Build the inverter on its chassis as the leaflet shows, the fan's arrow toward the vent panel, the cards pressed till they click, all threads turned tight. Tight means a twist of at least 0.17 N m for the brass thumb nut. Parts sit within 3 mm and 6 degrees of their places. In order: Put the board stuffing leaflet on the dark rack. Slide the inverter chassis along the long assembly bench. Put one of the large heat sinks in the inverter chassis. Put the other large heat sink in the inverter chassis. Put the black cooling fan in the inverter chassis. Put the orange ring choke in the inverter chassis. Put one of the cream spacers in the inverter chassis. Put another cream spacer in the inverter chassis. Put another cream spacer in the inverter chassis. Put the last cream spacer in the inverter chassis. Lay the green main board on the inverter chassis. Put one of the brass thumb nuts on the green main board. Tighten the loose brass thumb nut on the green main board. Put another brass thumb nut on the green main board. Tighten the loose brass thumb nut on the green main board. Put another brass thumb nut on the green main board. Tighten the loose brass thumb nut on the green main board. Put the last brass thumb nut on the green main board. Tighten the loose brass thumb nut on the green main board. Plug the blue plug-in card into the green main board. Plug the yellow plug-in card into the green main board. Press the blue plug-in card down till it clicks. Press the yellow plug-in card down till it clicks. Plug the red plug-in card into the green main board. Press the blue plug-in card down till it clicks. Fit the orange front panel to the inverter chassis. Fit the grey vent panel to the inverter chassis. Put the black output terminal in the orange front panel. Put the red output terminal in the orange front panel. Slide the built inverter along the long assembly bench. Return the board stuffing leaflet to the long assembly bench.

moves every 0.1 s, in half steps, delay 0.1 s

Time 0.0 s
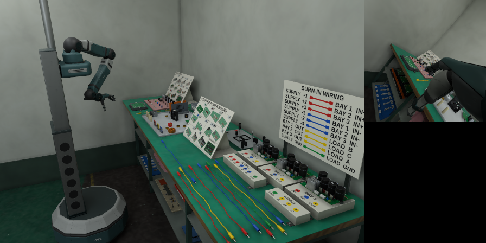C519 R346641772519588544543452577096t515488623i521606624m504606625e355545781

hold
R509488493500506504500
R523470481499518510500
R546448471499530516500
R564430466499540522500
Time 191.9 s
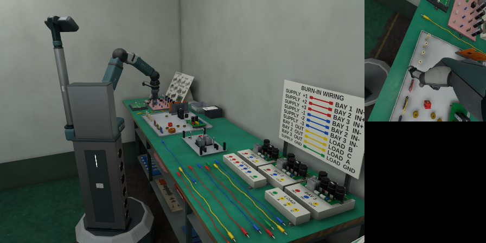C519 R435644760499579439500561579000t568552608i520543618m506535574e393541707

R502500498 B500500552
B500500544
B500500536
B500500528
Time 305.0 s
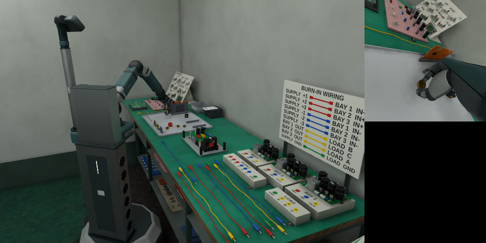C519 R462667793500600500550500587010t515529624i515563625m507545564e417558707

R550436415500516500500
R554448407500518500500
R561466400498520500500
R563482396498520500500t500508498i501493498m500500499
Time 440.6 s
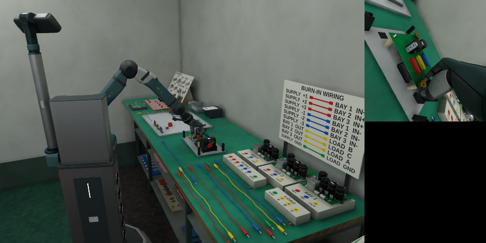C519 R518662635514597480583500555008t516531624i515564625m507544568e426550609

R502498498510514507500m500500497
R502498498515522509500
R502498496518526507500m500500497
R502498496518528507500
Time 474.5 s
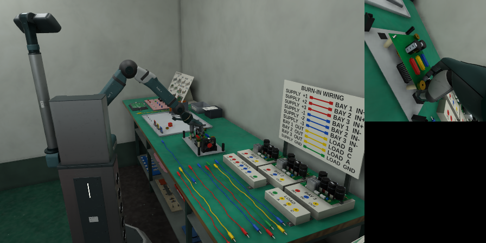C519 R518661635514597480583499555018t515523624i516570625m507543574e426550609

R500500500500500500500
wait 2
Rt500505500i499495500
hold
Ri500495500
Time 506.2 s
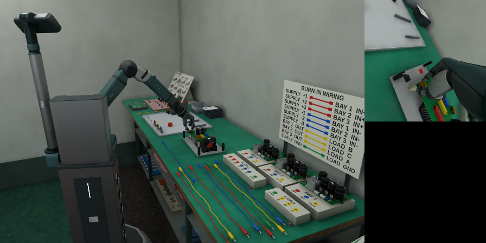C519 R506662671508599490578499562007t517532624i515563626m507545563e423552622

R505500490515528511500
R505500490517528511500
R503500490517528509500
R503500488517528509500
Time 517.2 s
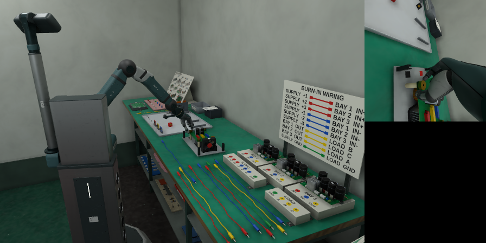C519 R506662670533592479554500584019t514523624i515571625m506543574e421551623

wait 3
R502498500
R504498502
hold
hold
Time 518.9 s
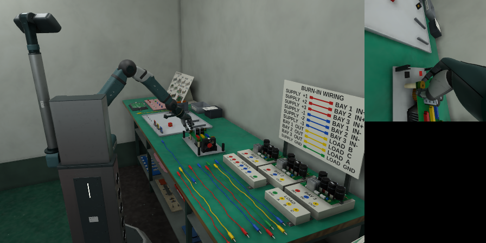C519 R506662671533592479554500584011t515527624i515563626m506543574e421551623

Rt502517495i502486495
Rt502516496m500500497
Rm500500497
Rm500500497
Rt503517495i503485495m500500497
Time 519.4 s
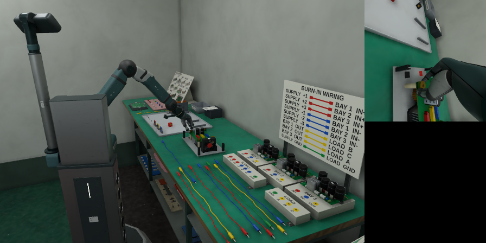C519 R506662671533592479554500584009t514528624i516562625m507543568e421551623

hold
R502498498502504502500t503518495m500500497
R502498498507512509500t503519494i502483494m500500497
R504498498511520515500t503520493i502482493m500500497
R504498498513524517500t503522493i502480493
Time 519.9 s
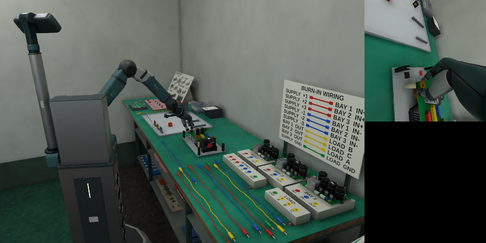C519 R506662671528594480558500581009t514529624i516562625m507543565e422551623

R504498498513524515500t505522493m500501498
R504498496513524515500
R506498494513526513500t507523492
R506498494515526513500
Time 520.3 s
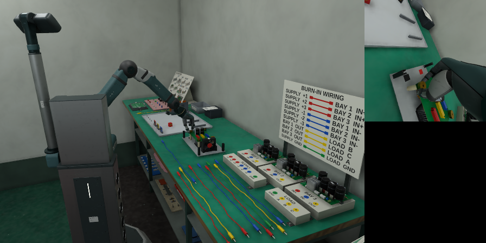C519 R506662671513598487573500568010t513528624i515562625m507544563e423552622

R504498494515526513500
R504498494515528513500
R504498496515528511500
R502500496517528509500
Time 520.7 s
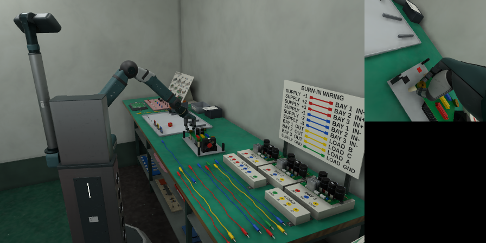C519 R507661670503600495584500554009t515529624i515562625m507544563e423552622

R502500496517528509500
R502500494518528507500
R502500494514522505500
hold
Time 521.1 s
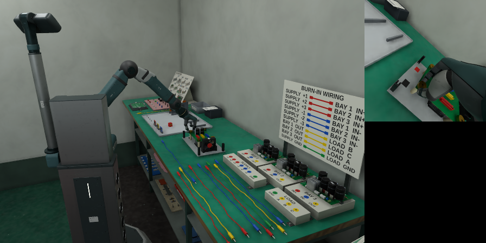C519 R507661670497600509594499535008t513530624i515562625m507544563e424552621

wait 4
Rt508521493m500501500
R502500496
hold
hold
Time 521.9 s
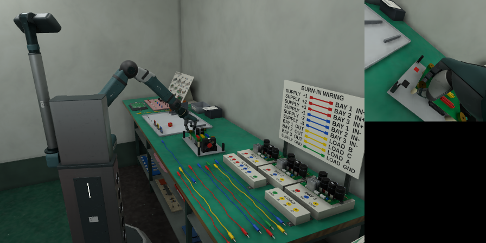C519 R507661670497600509594499534009t514530624i515561625m507545563e424552621

hold
Rt503511497i501490497
Rt499500500i500499500
Rt500498500i500502500
Rt501496500i500504500
Rt501494500i500508500m500500502
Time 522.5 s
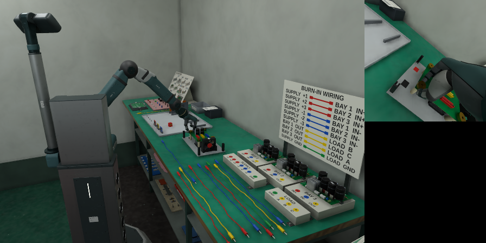C519 R507661670497600509594499534012t513527624i515563626m507545563e424552621

Rt502494500i500508500m500498506
Rt501498500i500505500m500499506
Ri500501500m499500506
Rm499500506
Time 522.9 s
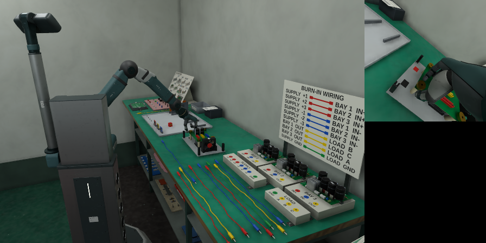C519 R507662669497600509594500534020t515522624i515571625m507544569e424552621

Rm500500502
Rm500500502
Rm500500502
Rm500500502
hold
Rm500500501
R498500502
hold
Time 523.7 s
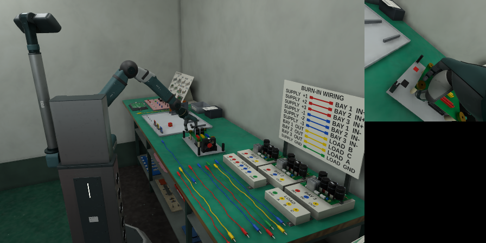C519 R507662670497600509594500534019t515523624i515571626m506544574e424552621

hold
hold
R500496504488482495500
R498494506475462488500
R498494506471452484500
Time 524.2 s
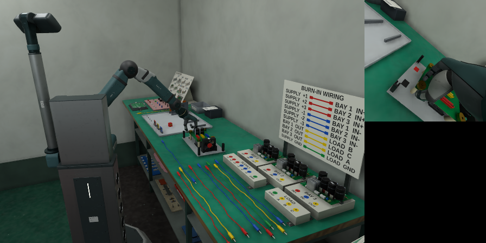C519 R507661670499600504591499542019t515523624i515571626m506544574e423552621

R496498506471452480500
R494500506473454478500
R494502506476456476500
R494502504478458474500
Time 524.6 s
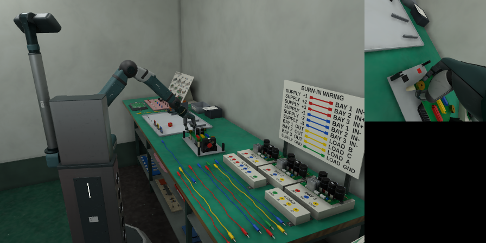C519 R507661670513598487574499568019t515523624i515571626m506544574e422551622

R494502502479462477500
R494504502487476485500
R498506502
hold
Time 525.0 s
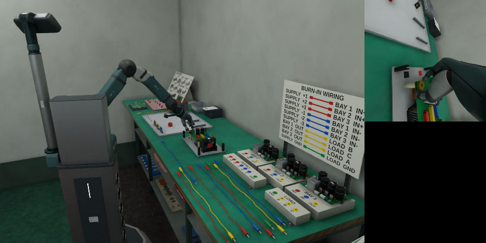C519 R506661670533592479553500585019t515523624i515571626m506544574e421551623

R500502500
hold
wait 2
Rt500504501i500494500
hold
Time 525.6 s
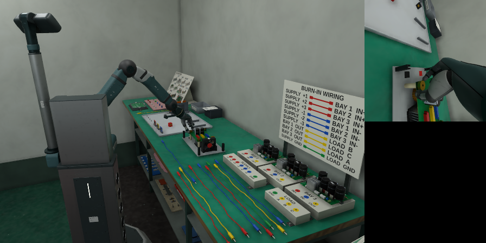C519 R506662670533592479554500584018t515523624i515570626m506544574e421551623

Rt500504500i500494500
Rt500506500i500494500
Rt500506500i500494500
Rt500501500i500498500
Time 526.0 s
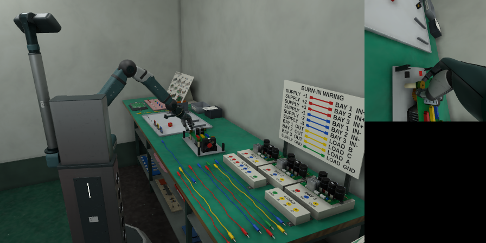C519 R506662670533592479554500584011t515527625i515564626m506544574e421551623

Rt501509497i502490497m500500499
Rt502519494i503481493m500500497
Rt502526491i504476490
Rm500500497
Rt503526491i504476490m500500497
Rm500500497
Rt504526491m500500497
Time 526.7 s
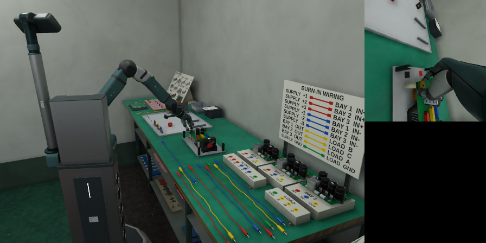C519 R506662671533592479554500584009t514529624i517561625m506544570e421551623

hold
Rm500500497
R500500500502504504500
R502498500507512511500
R502498498511520515500t504526491m500500497
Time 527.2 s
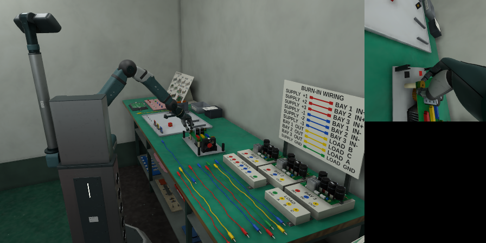C519 R506662670531593480556500583008t515529624i517561626m506544566e422551623

R504498498511522515500
R504498498513524515500
R504498496513526515500
R504498496513526515500t508526491m500501499
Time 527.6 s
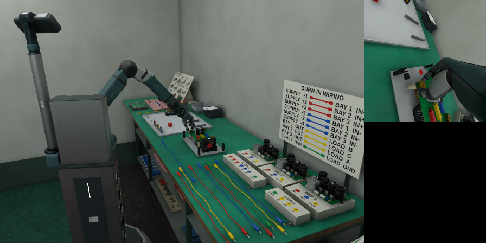C519 R506662670517597484569500573008t512529624i518561626m506544563e423552623

R504498496513526513500
R504498496515528511500
R504498494515528511500t511526491
R504498494515528511500
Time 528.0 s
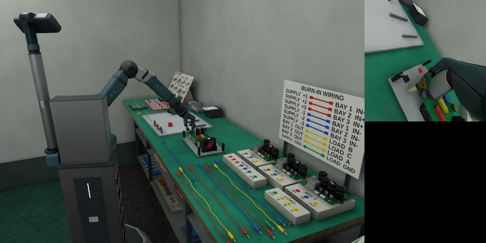C519 R507662670506600493581499558009t511529624i518561626m506545563e423552622

R504498494517528511500
R502498494517528509500t512527490
R505500492517528509500
R505500490514522507500t505525491
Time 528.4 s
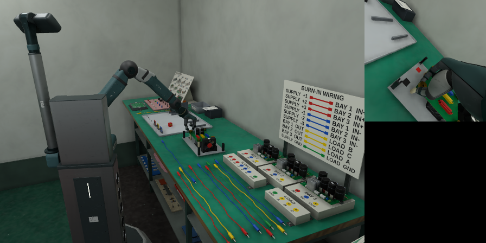C519 R506662671498600504591500541007t517530624i518561625m506545563e424552621

R503500492508512503500
hold
hold
R500500500
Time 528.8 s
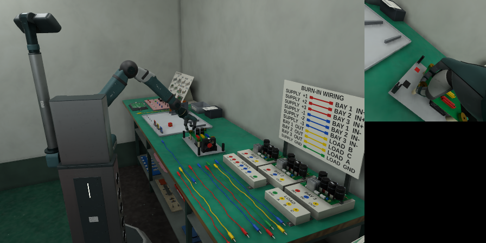C519 R506662671497599510594500534007t517531624i518561625m506545563e423552621

hold
hold
hold
R500500500500500500500
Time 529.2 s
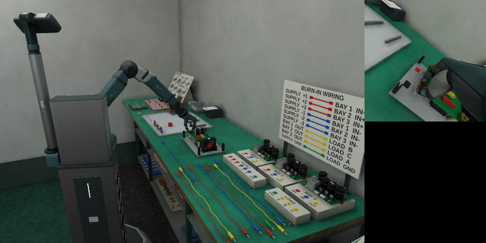C519 R506662671497599510594500534006t516531624i518560625m506545563e423552621

hold
hold
Ri502478490
Rt494512495
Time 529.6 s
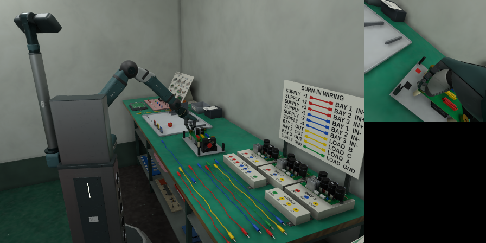C519 R507662672497599510594499534000t524549618i518554623m506545563e424552622

Rt494505498
Ri503483493
Rt496504497i503484493
Ri503485493
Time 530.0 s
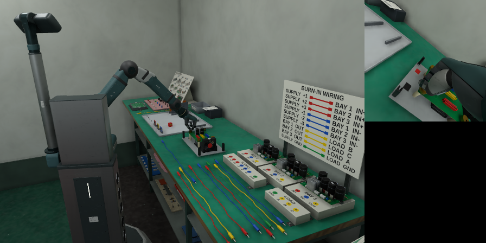C519 R507662672497599510594500534000t523549619i517552623m506545562e424552622

Rt495496499i500494497m500500502
Rt494482503i498510502m500499506
Rt493473504i496522504m500499510
Rt493471505i496524505
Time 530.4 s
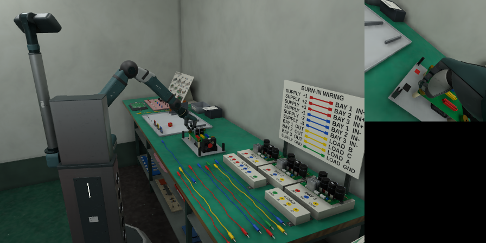C519 R507661672497599510594499534000t522543618i517555624m506544566e424552621

Rt492474504
Rt492482502i499505500m500500502
Rt498498501m500500502
Rt501505501i500500499
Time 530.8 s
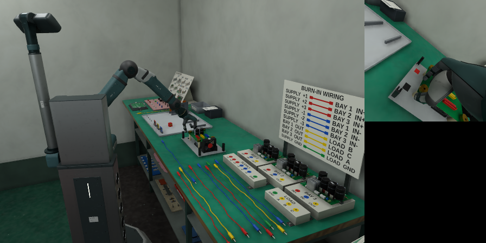C519 R506661671497599510594500534030t514514623i514574628m507544573e423552621

Rt502507500i500499498
Rt501505500i500498498
Ri500499499
Ri500502501
Rt500501501
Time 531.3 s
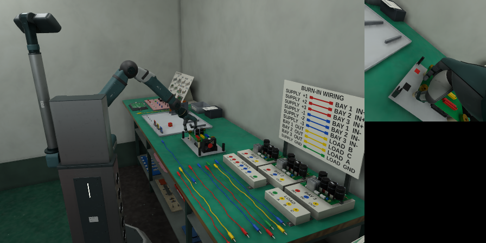C519 R506662671497599510594500534023t515522624i514575626m507544574e423552621

Ri499502502
R500498500498496500500
R502496498486482493500t500501500i500499500
R502494498477464488500
R500494500471454484500i500499500
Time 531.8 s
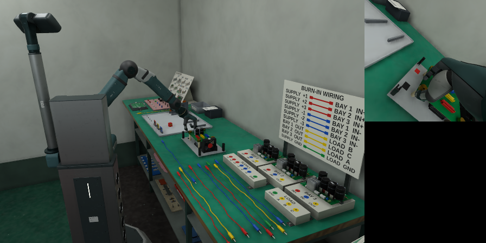C519 R507661670500600501589500546022t515522624i514574627m507544574e423552621

R498498504471452480500i500501500
R496500506473452478500t500502500
R494502506476456476500t499503500
R494502504478458474500
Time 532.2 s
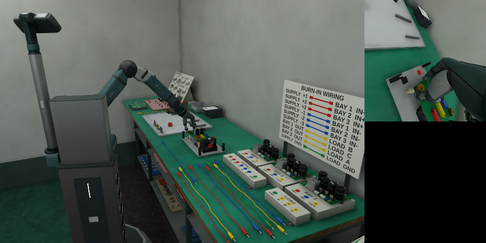C519 R506661670516598485570500571023t517521625i514575627m507544574e422551622

R496502502480462475500t497504499
R498504502487476483500
R500506502t497505499
R500506502t498505499
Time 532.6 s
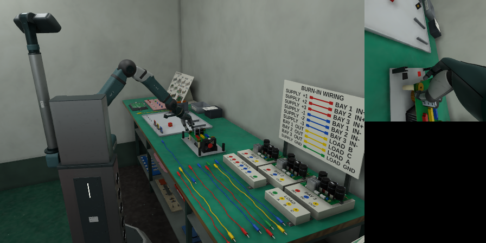C519 R506661670533592479553500585023t515521624i514575627m507544574e421551623

hold
Rt500506499
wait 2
R500486502
R500472502
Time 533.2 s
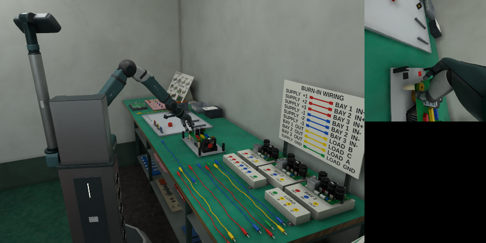C519 R506661670533592479553500585022t514522624i514575627m507544574e421550623

R502470502t501506499
R500480502t501502500
R500490500t501497501
hold
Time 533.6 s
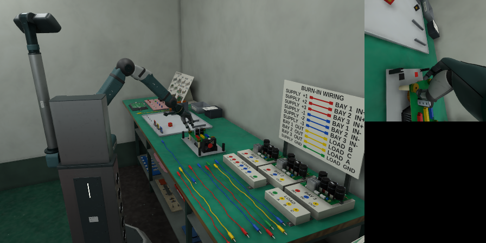C519 R506656671533592479553500585017t514527623i514575627m507544574e419549622

hold
hold
Rt500499500
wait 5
R496508494
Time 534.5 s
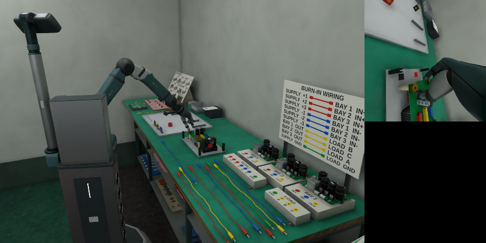C519 R506656670533592479553500585021t515523624i514575627m507544574e419548621

R493514487500502500500
R493518489
R496518496
R500520500
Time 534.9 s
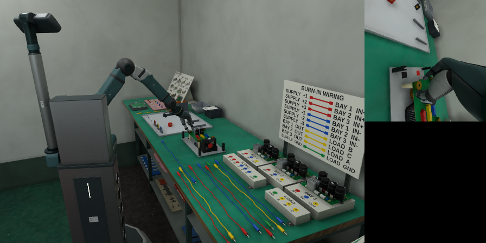C519 R505659669533592479554500584021t515523624i514575627m507544574e419549621

R500516500
R500508500
hold
R500500500
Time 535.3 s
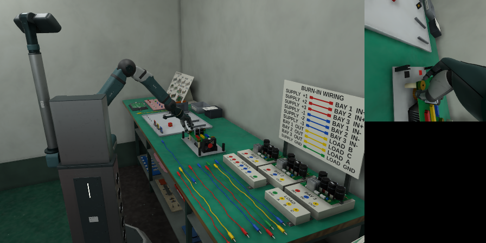C519 R505662669533592479554500584021t515523624i514575627m507544574e421550622

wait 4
Rt500505500i500489500
hold
Ri500489500
Rt500504500i501490500
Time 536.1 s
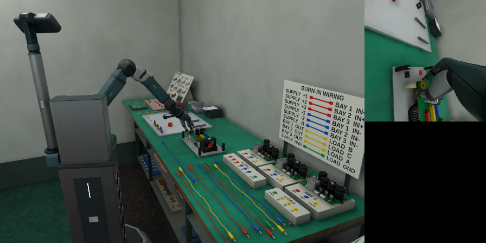C519 R505662669533592479554500584013t515527624i514566627m507544574e421550622

Rt500504500i501490499
Rt500504499i501489498
Rt501513496i503481493m500500497
Rt502522492i505472488
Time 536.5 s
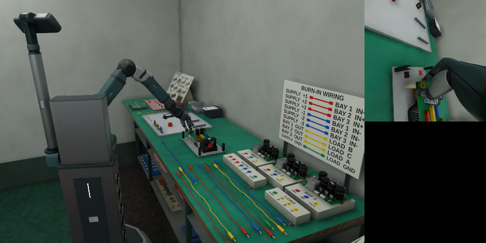C519 R505662669533592479554500584010t515528625i515562628m507544574e421550622

Rt503525491i506471487m500500497
Rm500500497
Rm500500497
Rm500500497
Ri505471488m500500497
R500500498502504504500
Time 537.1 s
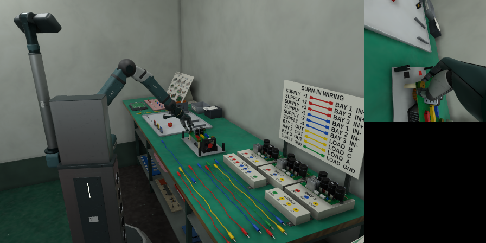C519 R505662669533592479554499584008t515529624i515561627m507544569e421550622

R500500498505514510500m500500497
R502500498509520517500
R502500498511522517500i504471487m500500497
R502500496513524515500
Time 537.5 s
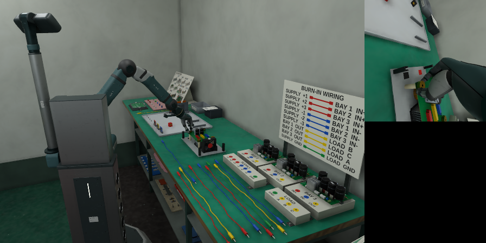C519 R506661669524595481562500578009t514528624i517560627m507544565e421551622

R502500496513526515500
R502500494513526515500t506525492i504472488m500501498
R502500494513526515500
R503500492515528515500t509525491
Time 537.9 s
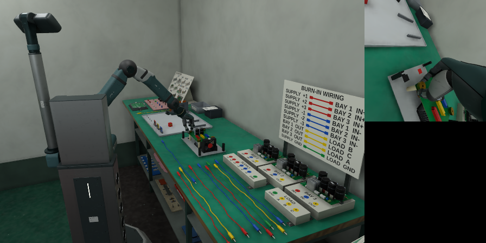C519 R506661669513598487574499568009t511528624i517560627m507544564e422551622

R503500492515530513500
R501500490515528511500t512526491
R501500490517528511500
R501500490517530511500t514525491
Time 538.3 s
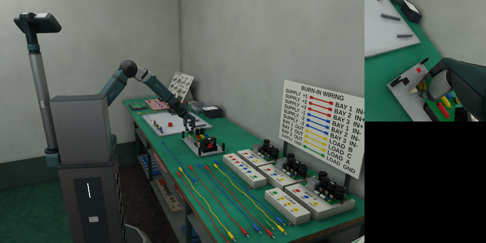C519 R506662669503600497585499552009t508528624i517560627m507545562e423551621

R503500488517530511500
R503500488514524507500
hold
R503500490
